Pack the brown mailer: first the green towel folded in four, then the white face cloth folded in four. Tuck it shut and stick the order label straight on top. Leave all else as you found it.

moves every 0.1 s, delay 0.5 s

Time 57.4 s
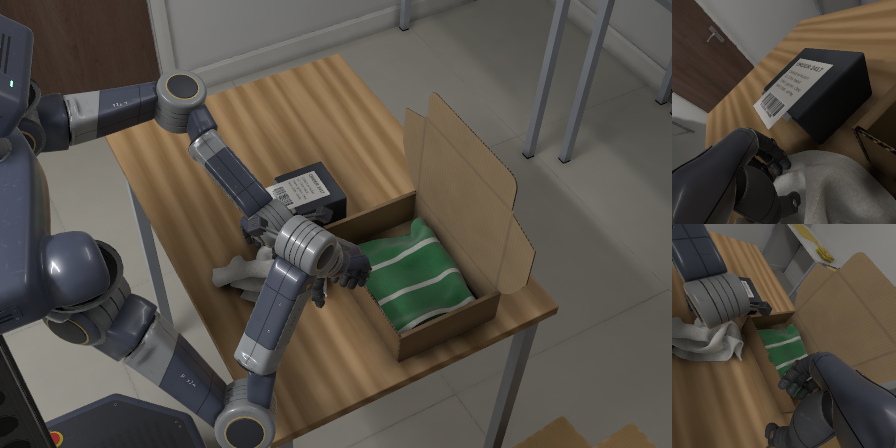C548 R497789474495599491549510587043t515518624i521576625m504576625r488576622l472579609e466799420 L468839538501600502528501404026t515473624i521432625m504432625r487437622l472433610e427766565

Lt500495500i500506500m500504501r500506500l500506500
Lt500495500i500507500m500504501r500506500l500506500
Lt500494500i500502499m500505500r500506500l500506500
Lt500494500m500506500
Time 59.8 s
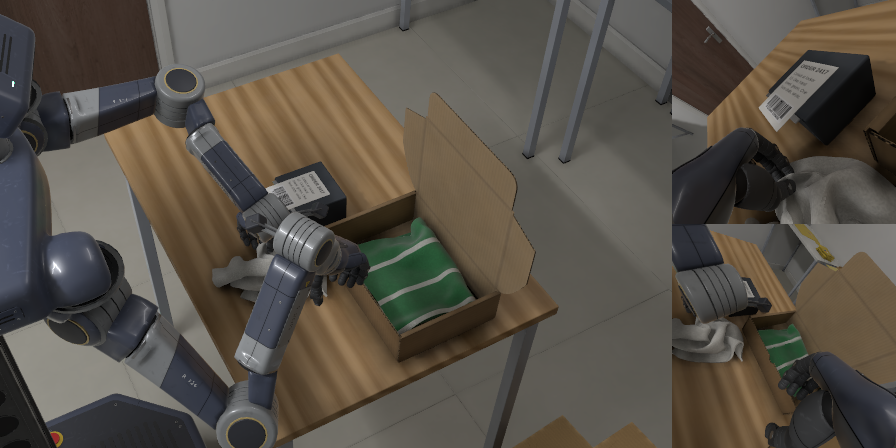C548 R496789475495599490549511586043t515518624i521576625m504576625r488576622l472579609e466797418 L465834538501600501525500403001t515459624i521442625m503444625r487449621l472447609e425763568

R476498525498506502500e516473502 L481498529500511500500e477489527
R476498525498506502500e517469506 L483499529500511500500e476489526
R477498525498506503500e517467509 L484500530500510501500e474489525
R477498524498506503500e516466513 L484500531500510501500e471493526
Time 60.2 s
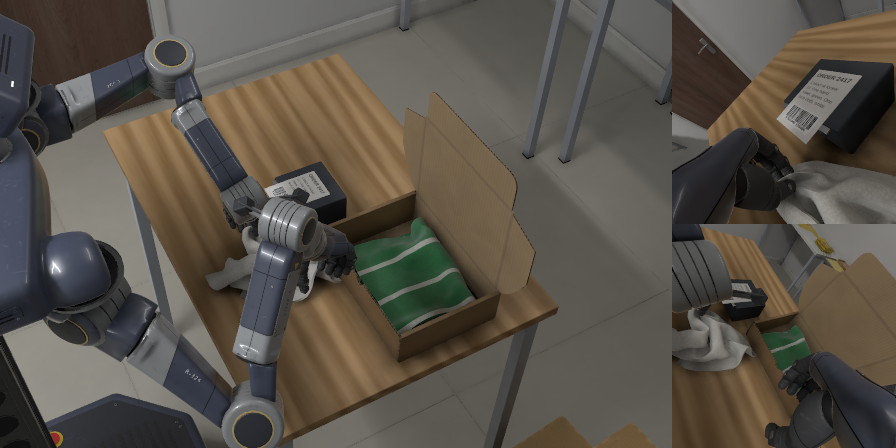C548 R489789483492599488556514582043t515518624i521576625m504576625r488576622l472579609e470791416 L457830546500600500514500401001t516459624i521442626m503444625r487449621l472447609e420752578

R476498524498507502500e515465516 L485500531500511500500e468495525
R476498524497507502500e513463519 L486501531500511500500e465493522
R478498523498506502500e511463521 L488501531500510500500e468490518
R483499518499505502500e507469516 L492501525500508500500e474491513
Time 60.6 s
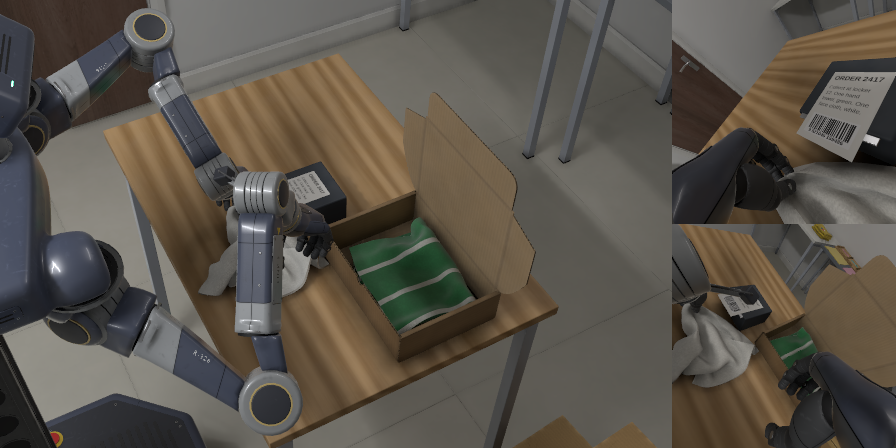C548 R479789494487598485562519576043t515518624i521576625m504576625r488576622l472579609e477778418 L450830559500600500497500400001t516459624i521442626m503444625r487449621l472447609e409747589

R488499512499503501500e503477511 L494501517500506500500e481494508
R493499505e502487505 L497500508
R497499501500501501500
hold
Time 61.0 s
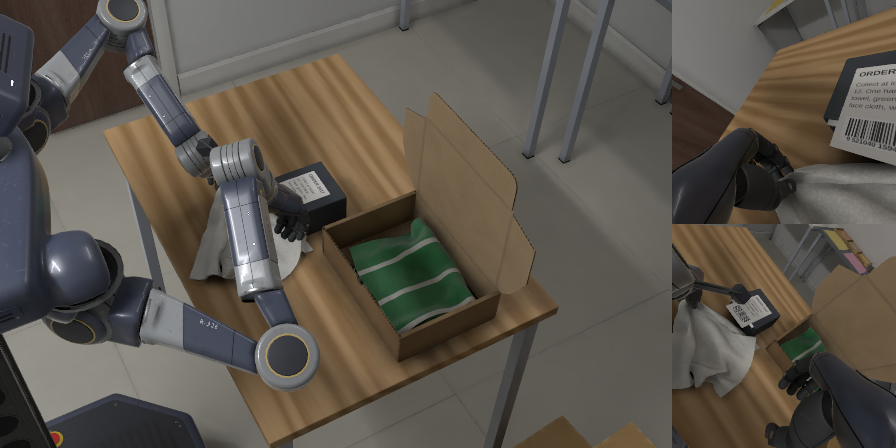C548 R469788504483597482569524568043t515518624i521576625m504576625r488576622l472579609e483761426 L444830573500600499481499402001t516459624i521442626m503444625r487449621l472447609e394744599

hold
hold
R499500499
R500500498
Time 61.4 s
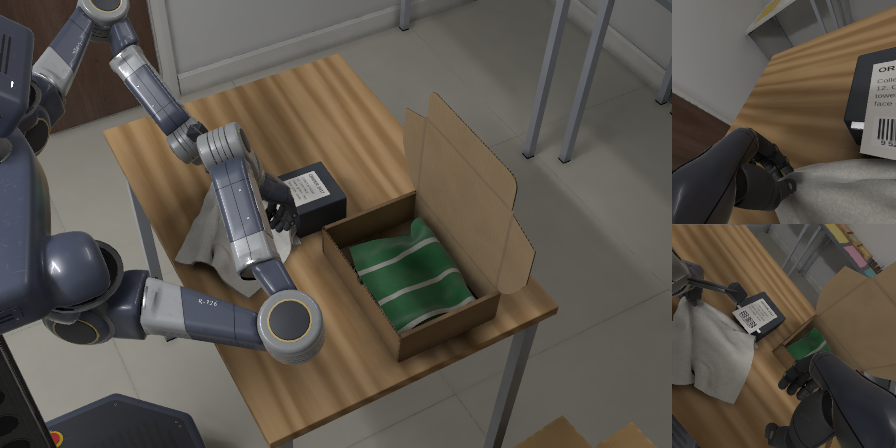C548 R465788508481597482571526566043t515518624i521576625m504576625r488576622l472579609e484754429 L442831578499600499476499403001t516459624i521442626m503444625r487449621l472447609e388742601

R500501498 L500500498
hold
hold
R499499499
hold
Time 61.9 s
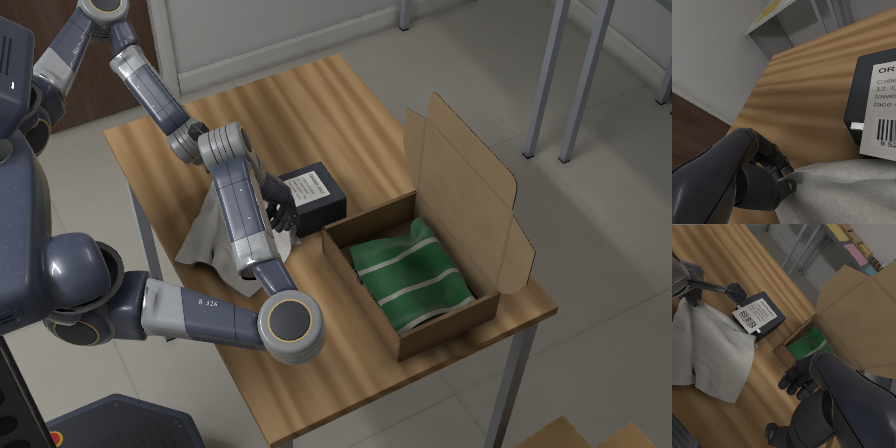C548 R465788507481596482571526566043t515518624i521576625m504576625r488576622l472579609e484755429 L442831578499600499476499403001t516459624i521442626m503444625r487449621l472447609e388742601

hold
B500506500
B500518499
B499532499
B499543499
Lm501507497 B499552499
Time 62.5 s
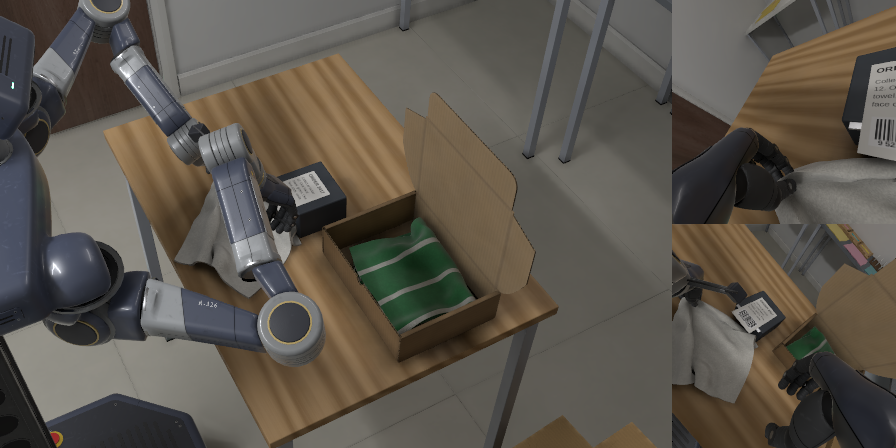C548 R465788507481596482571526566043t515518624i521576625m504576625r488576622l472579609e484755429 L443831577499600499476499403001t516459624i521442626m503444625r487449621l472447609e389743601

B499556499
B499556499
B500551499
B500543499
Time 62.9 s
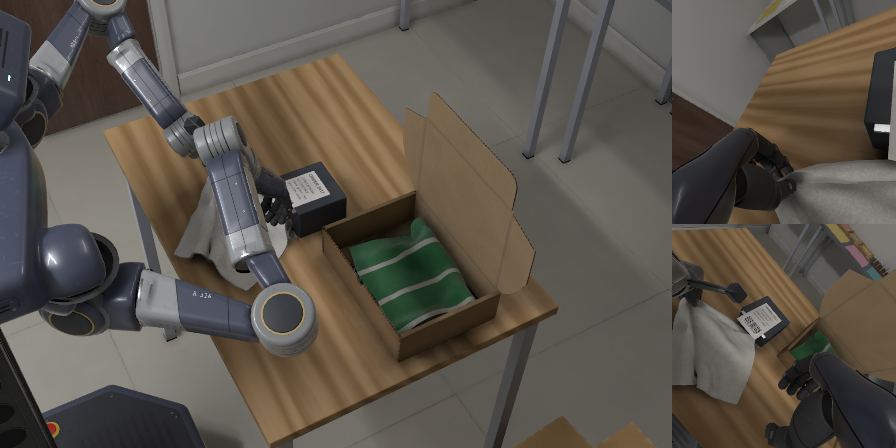C548 R460788517480596482571526566043t515518624i521576625m504576625r488576622l472579609e478755440 L437831588499600500476499403001t516459624i521442626m503444625r487449621l472447609e383743612

B499531499
R501500496 B499518499
hold
hold
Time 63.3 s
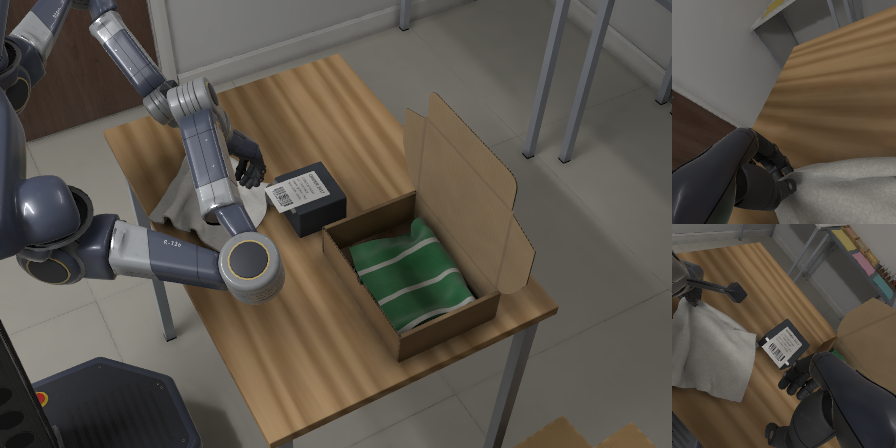C548 R447788539481596482571526565043t515518624i521576625m504576625r488576622l472579609e466755460 L425831610500600499475499403001t516459624i521442626m504444625r487449621l472447609e372743633

hold
hold
hold
hold
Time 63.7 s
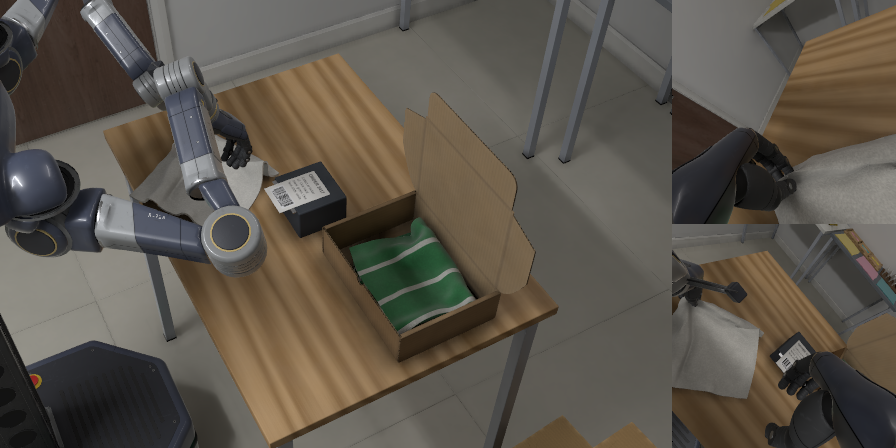C548 R443788547481596482571526565043t515518624i521576625m504576625r488576622l472579609e461755468 L421831618500600499475499403001t516459624i521442626m504444625r487449621l472447609e368743641

hold
hold
hold
hold
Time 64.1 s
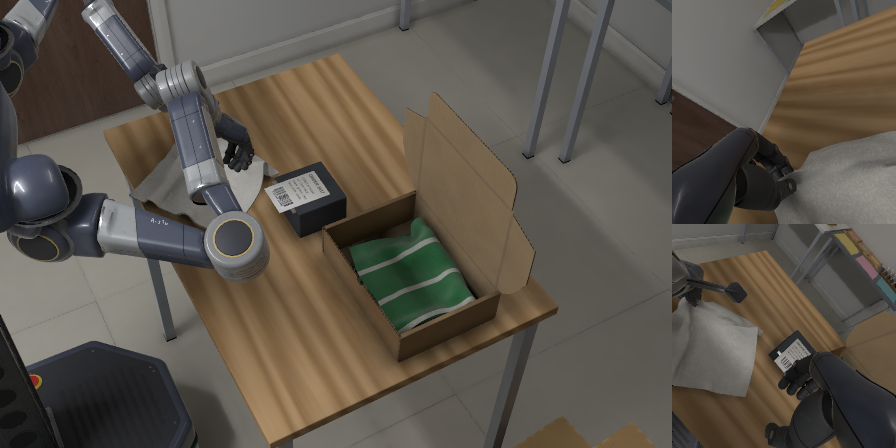C548 R444788546481596482571526565043t515518624i521576625m504576625r488576622l472579609e462755468 L421831617499600499475499403001t516459624i521442626m504444625r487449621l472447609e368743640

R498504501501502498500 L492500502500502500500
R498510503502505497500 L485501506500504500500
R497515505503508495500 L477501509500507500500
R496519506505510493500 L471502511500509499500e468491508
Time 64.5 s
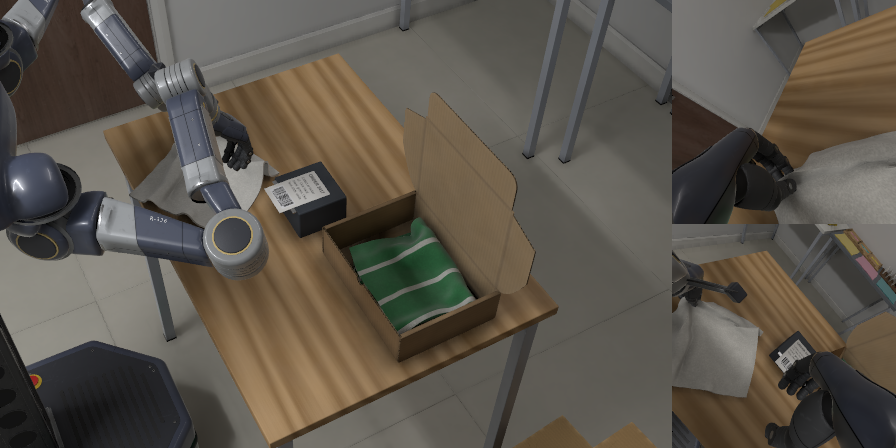C548 R444788546481596482571526565043t515518624i521576625m504576625r488576622l472579609e461755468 L421831617499600499475499403001t516459624i521442626m504444625r487449621l472447609e367743640

R495521507505511493500 L468502512501510499500e465488507
R496521506505511493500 L469502512501510500500e460495507
R497517505504509494500 L475502509500508500500e459505507
R498512503503506496500 L482501506500505500500
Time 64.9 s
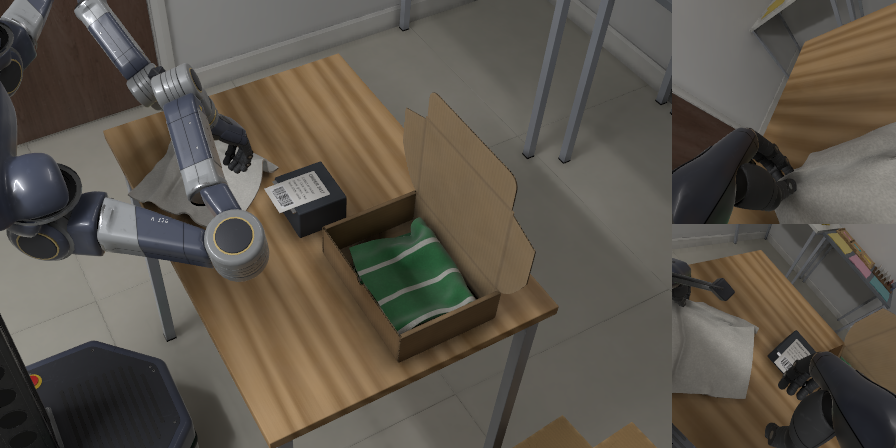C548 R443792548484598486577521560043t515518624i521576625m504576625r488576622l472579609e462756469 L416831619499600499469499405001t517459624i521442626m504444625r487449621l472447609e361741643

R499506501502503498500 L491500502
L497500500
R500499499 L499500499500500500500
hold
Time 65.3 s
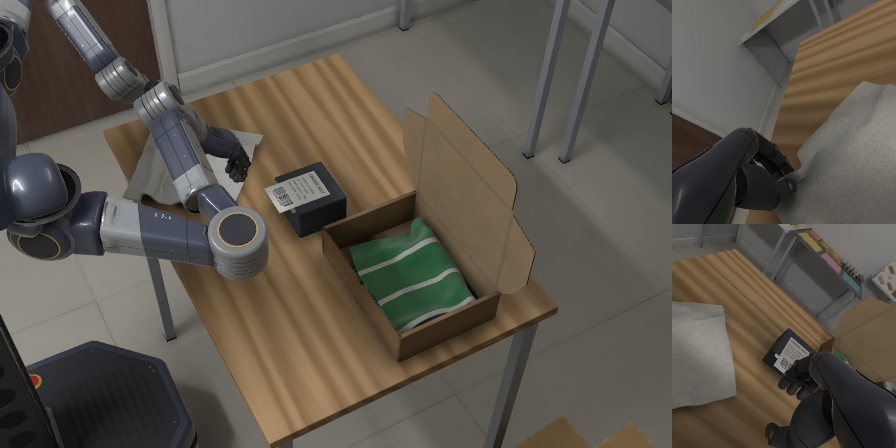C548 R442801551492600495587509549043t515518624i521576625m504576625r488576622l472579609e462759473 L403833624500600500456500410001t517459624i521441626m504445625r487449621l472447609e344739646

hold
L500499499
L500499499
R499499499
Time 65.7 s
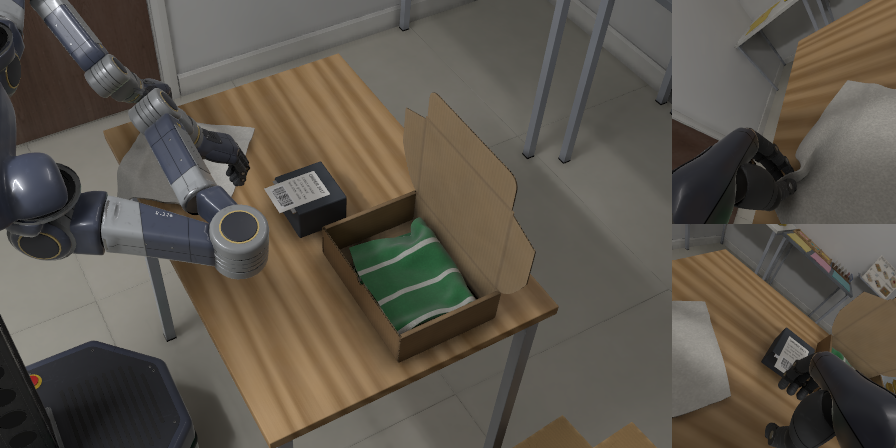C548 R442803552494600497588507546043t515518624i521576625m504576625r488576622l472579609e462760474 L401833625500600500454500411001t517459624i521441626m504445625r487449621l472447609e340739646

hold
hold
hold
hold
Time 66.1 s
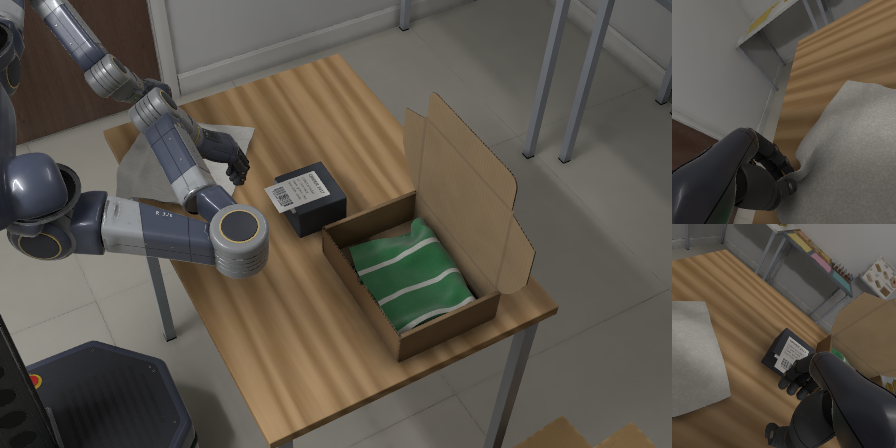C548 R442803552494600497588507547043t515518624i521576625m504576625r488576622l472579609e462760474 L401833625500600500454500411001t517459624i521441626m504445625r487449621l472447609e340739646

hold
hold
hold
hold
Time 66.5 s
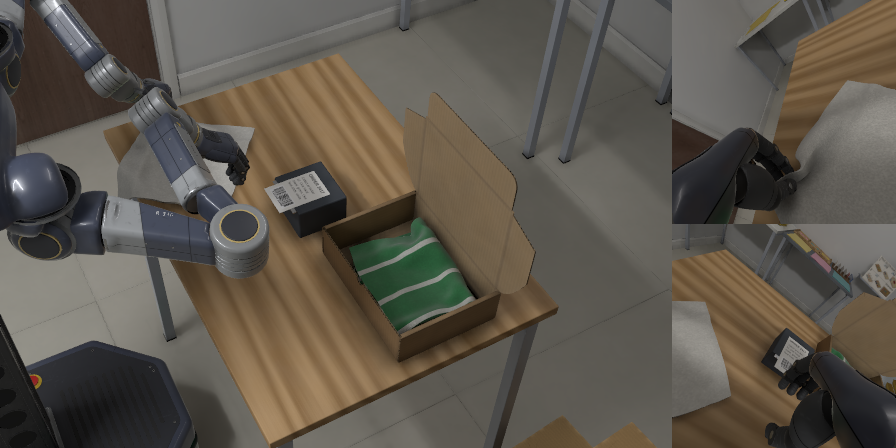C548 R442803552494600497588507547043t515518624i521576625m504576625r488576622l472579609e462760474 L401833625500600500454500411001t517459624i521441626m504445625r487449621l472447609e340739646

hold
Le495507502
Le486521504
Le480532504
Le478538502
Le478541499
Le479540497
Le481540494
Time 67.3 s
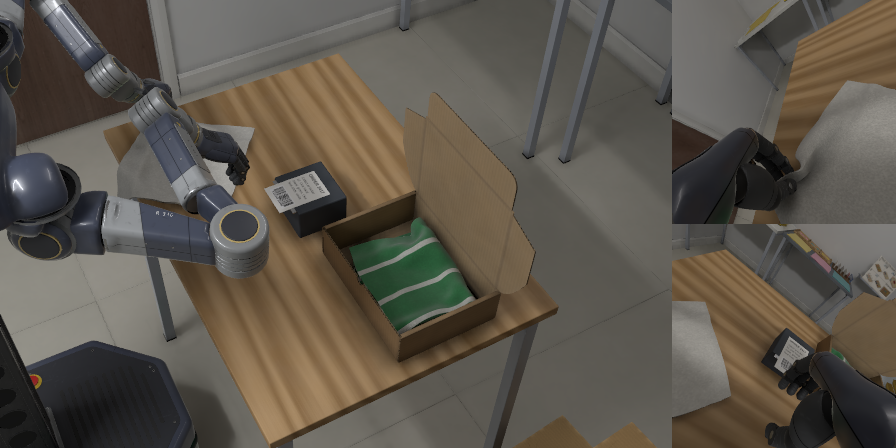C548 R442803552494600497588507547043t515518624i521576625m504576625r488576622l472579609e462760474 L401833625500600500454500411001t517459624i521441626m504445625r487449621l472447609e337743647

Le483541491
Le485541488
Le486541485
Le488539483
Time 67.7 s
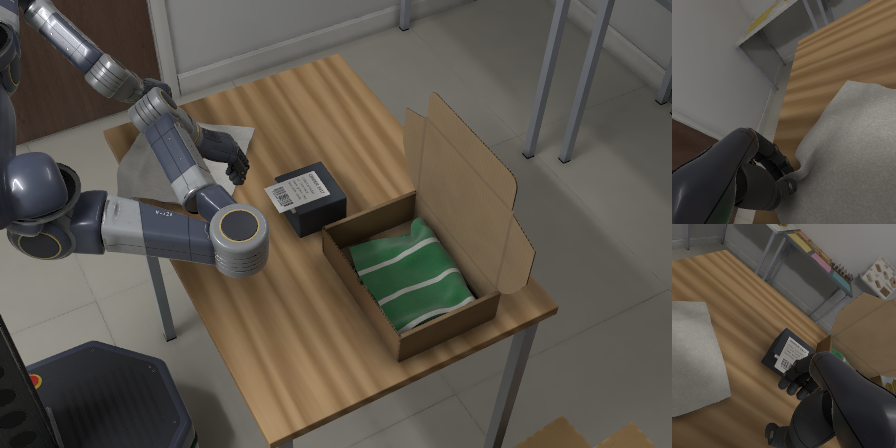C548 R442803552494600497588507547043t515518624i521576625m504576625r488576622l472579609e462760474 L401833625500600500454500411001t517459624i521441626m504445625r487449621l472447609e327760646

Le491538481
Rt500498500i500502500m500502500r500502500l500502500 Le493537479
L500502499t501481491i500510496m500503498r500497501l499496501e495527483
R499500500r500502500 L500506499t499502498i500496499m500491500r500487501l498487501
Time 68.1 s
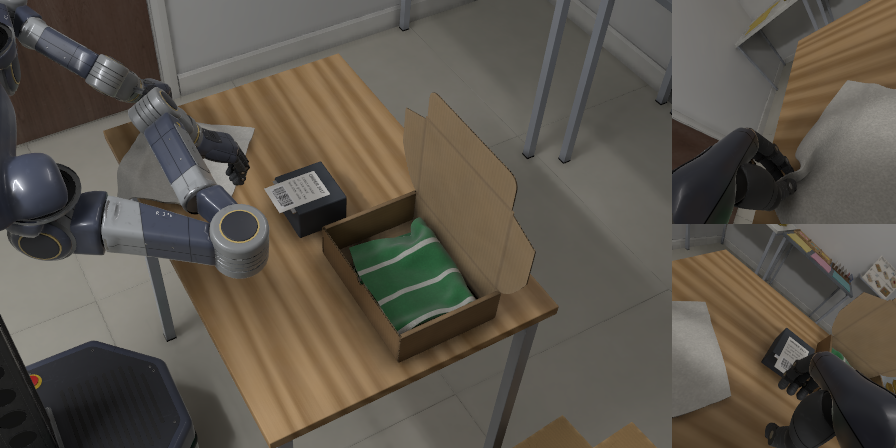C548 R442803552494600497588507547043t515518624i521576625m504576625r488576622l472579609e462760474 L401833625500600500454500411001t517459624i521441626m504445625r487449621l472447609e320778641

R499502501500501500500 L499505499t498522501i500484500m500482501r500477501l499478500
R499503502500502500500 Lt498526500i500481500m500485500r501481500l501479499
R498503502500502499500 L500498499t499525500i500483500m500485500r501490499l502485499
R497504502500502499500 Lt500511500i500493500r500492499l502492499
